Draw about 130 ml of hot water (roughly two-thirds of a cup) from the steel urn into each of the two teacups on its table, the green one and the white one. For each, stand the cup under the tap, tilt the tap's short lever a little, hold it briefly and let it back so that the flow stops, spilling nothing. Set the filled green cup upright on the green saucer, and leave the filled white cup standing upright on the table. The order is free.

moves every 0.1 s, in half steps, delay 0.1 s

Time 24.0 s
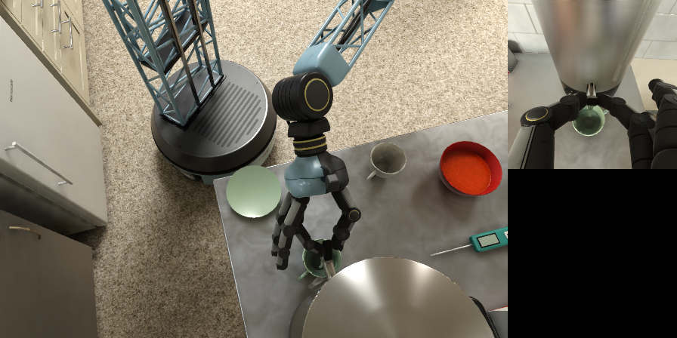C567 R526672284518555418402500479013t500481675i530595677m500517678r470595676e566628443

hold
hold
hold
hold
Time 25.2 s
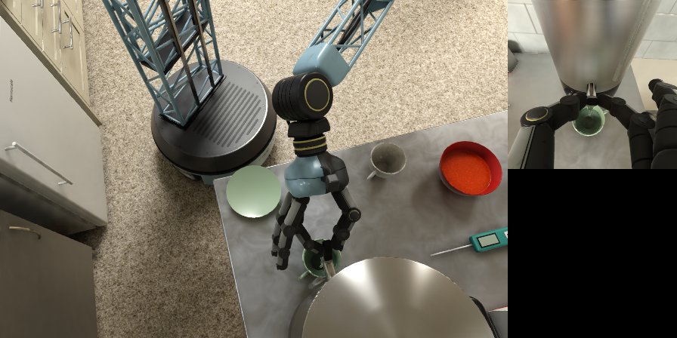C567 R526672284518555418402500479013t500481675i530595677m500517678r470595676e566628443

hold
hold
hold
hold
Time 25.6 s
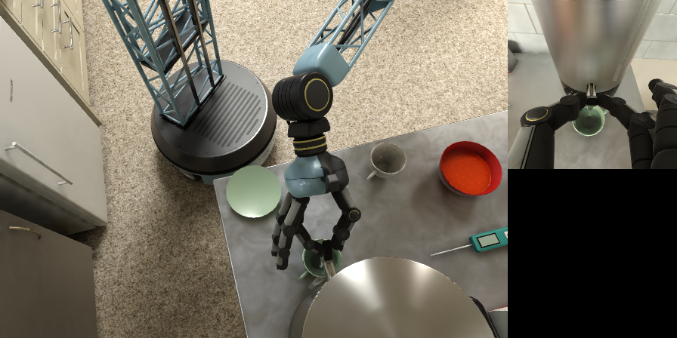C567 R526672284518555418402500479013t500481675i530595677m500517678r470595676e566628443

hold
hold
hold
hold
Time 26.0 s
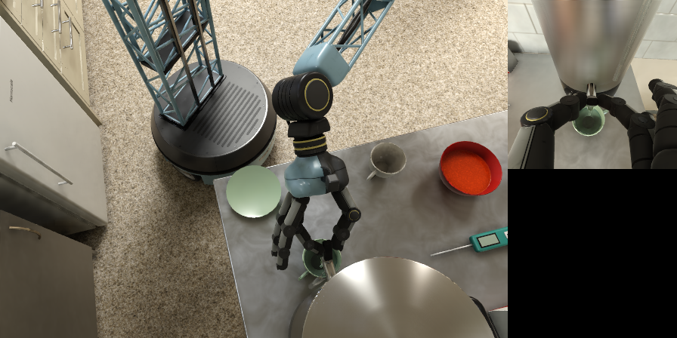C567 R526672284518555418402500479013t500481675i530595677m500517678r470595676e566628443

hold
hold
R501498494
R504494487
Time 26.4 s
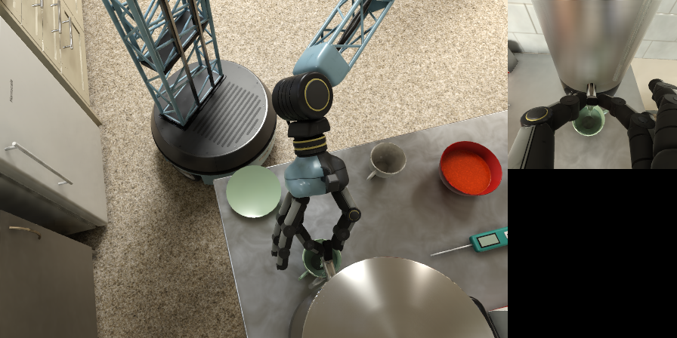C567 R526672284518555418402500479013t500481675i530595677m500517678r470595676e566628443

R505492483
R505494481
R505496479
R505498481
